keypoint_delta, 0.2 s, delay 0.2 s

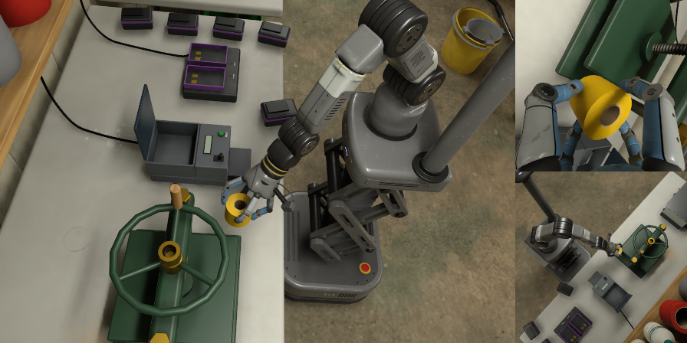R 33 860 441, -48 81 -33, -87 -41 26, 63, tips 0 -38 123, 38 0 123, 0 38 123, -38 0 123. Camera 1856, 7 84 53, 100 -9 0

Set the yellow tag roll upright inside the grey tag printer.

R445500567469494518504506534t500512497i483501496m498481495r519501495
